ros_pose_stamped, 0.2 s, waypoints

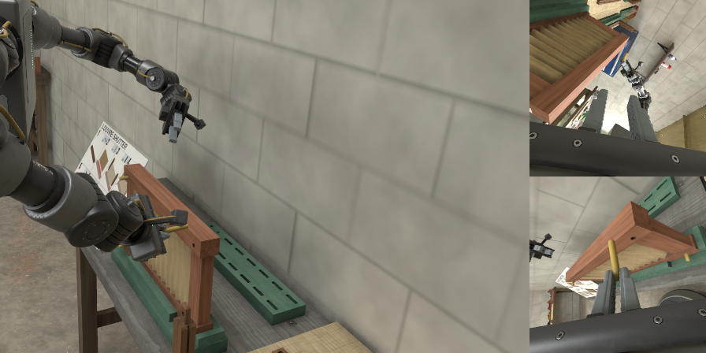R 370 -328 311, 50 71 -49, 22 -65 -72, 8. L 477 125 371, -18 -96 -21, 23 -25 94, 28. Base. Camera 214 -1238 790, 34 87 -35, 94 -33 10
right_pose: {position: {x: 0.3705, y: -0.3281, z: 0.3113}, orientation: {x: -0.864, y: 0.007, z: -0.284, w: 0.416}}
right_gripper: {position: 0.0081}
left_pose: {position: {x: 0.4769, y: 0.1253, z: 0.3706}, orientation: {x: 0.778, y: 0.035, z: -0.141, w: 0.611}}
left_gripper: {position: 0.0284}
base: {forward: 0.0000, left: 0.0000, turn_left: 0.000}

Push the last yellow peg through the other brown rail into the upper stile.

right_pose: {position: {x: 0.3604, y: -0.3461, z: 0.2853}, orientation: {x: -0.867, y: 0.034, z: -0.298, w: 0.397}}
right_gripper: {position: 0.0004}
left_pose: {position: {x: 0.4773, y: 0.1252, z: 0.3703}, orientation: {x: 0.778, y: 0.035, z: -0.142, w: 0.611}}
